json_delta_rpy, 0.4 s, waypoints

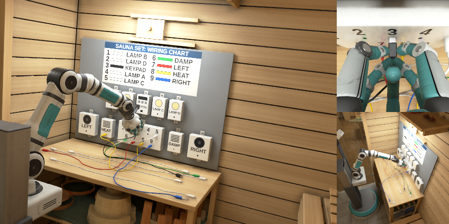R 766 -112 148, 67 0 -75, -60 -59 -54, 18, tips 0 -24 147, 24 -8 147, 3 5 145, 13 -17 93, -6 -1 145. Base. Camera -893 -927 609, 92 35 -17, 37 -92 11

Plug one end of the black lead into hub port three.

{"arm": {"position": {"x": 4.8, "y": 0.7, "z": 5.8}, "rotation": {"roll": 0.1, "pitch": -2.6, "yaw": 0.0}, "thumb": {"thumb_x": 0.0, "thumb_y": -1.0, "thumb_z": 0.8}, "index": {"index_x": 0.2, "index_y": 0.2, "index_z": 0.3}, "middle": {"middle_x": -5.7, "middle_y": -8.9, "middle_z": -6.5}, "ring": {"ring_x": 0.0, "ring_y": 0.0, "ring_z": 0.4}, "little": {"little_x": 9.8, "little_y": 3.0, "little_z": -6.6}}}
